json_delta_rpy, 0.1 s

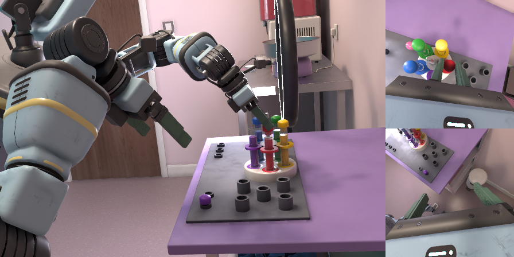R 429 -153 277, 39 47 -79, 77 -64 0, 110. L 588 288 163, 56 8 -83, 15 -99 0, 27. Camera 641 -867 482, -21 94 -26, 98 19 -11

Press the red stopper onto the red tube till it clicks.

{"right": {"position": {"x": -0.1, "y": -0.1, "z": 0.0}}, "left": {"position": {"x": -0.1, "y": -0.1, "z": 0.0}, "grip": 0.16}}
